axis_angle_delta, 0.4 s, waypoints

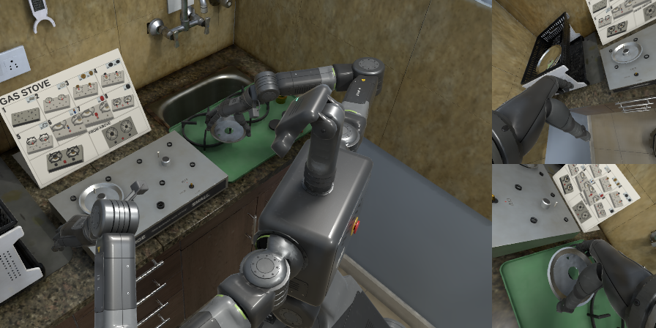R 404 -351 928, 2 1 -100, 96 28 2, 96, tips 15 -21 118, 22 112 121, 4 114 121, -13 110 120, -28 105 102. L 394 308 1112, 0 0 -100, -100 0 0, 96, tips 15 12 123, 21 -106 124, 4 -106 125, -13 -107 122, -28 -104 102. Base. Camera -129 724 2039, 27 -63 -72, -89 -45 6

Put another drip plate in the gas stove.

right position: 2.8 4.5 1.0; rotation: 0.01 -0.03 -1.00 17.8; thumb: -0.2 0.5 0.1; index: -0.1 -0.8 0.2; middle: 0.1 -0.3 0.1; ring: 0.0 -0.3 0.1; little: 0.0 0.0 0.0
left position: 0.0 0.0 0.0; rotation: -0.45 0.89 0.02 0.1
base: 0.0 0.0 0.0
